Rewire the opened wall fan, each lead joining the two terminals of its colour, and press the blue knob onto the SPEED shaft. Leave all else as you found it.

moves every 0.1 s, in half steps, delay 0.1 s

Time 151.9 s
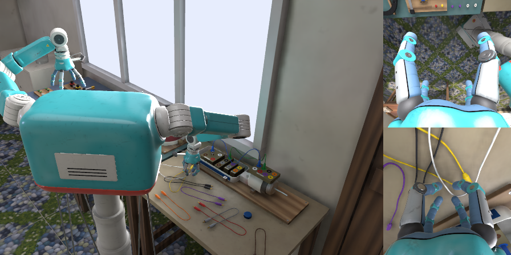C530 R504753575491600499565506576030t500479623i522500623m500522623r478500623e551661532 L361641592500600500600500495126t500573623i573500623m500427623r427500623e304620561

hold
hold
hold
hold
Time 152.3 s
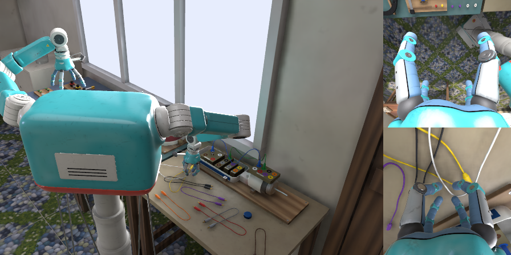C530 R504753575491600499565506576030t500479623i522500623m500522623r478500623e551661532 L361641592500600500600500495126t500573623i573500623m500427623r427500623e304620561

R500482497
R497464497
R487440502500500513500
R473424503498500527500
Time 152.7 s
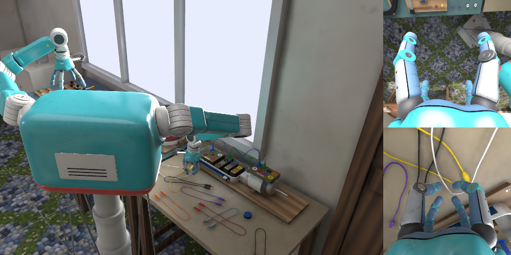C530 R503748574490600499565507576030t500479623i522500623m500522623r478500623e553657531 L361641592500600500600500495126t500573623i573500623m500427623r427500623e304620561

R451424505497500540500
R431436506496500547500
R416452509497500553500e497512497
R409466511495500554500e486528504
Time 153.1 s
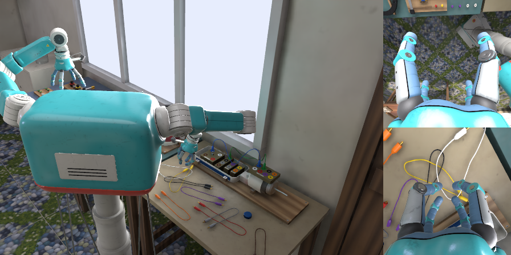C530 R491734576461592497560528575030t500479623i522500623m500522623r478500623e555655529 L361641592500600500600500495126t500573623i573500623m500427623r427500623e304620561

R410476509496500547500
R420480507498500536500
R439486506497500521500
R463490503
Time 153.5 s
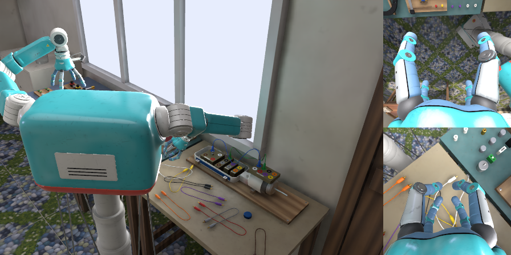C530 R472729578435576495548546574030t500479623i522500623m500522623r478500623e551662531 L361641592500600500600500495126t500573623i573500623m500427623r427500623e304620561

R483494501500500503500
R494496498
hold
hold
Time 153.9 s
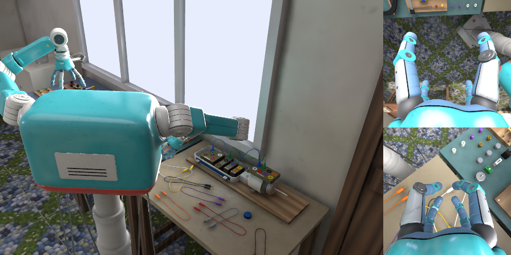C530 R468728579433574495547548574030t500479623i522500623m500522623r478500623e550663532 L361641592500600500600500495126t500573623i573500623m500427623r427500623e304620561

hold
R497486500501504498500
R492478501500510497500
R483498501500530494500
